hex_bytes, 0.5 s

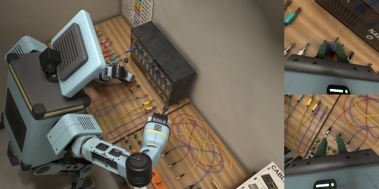R 150 1344 669, 7 93 37, 97 1 -22, 30. L -11 1477 1087, 30 81 50, 84 1 -54, 29. Base. Camera 1519, 4 84 54, 100 -5 0

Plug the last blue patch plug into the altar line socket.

800800800800800800BAA7C97F18096117EBAC2BBB800800800
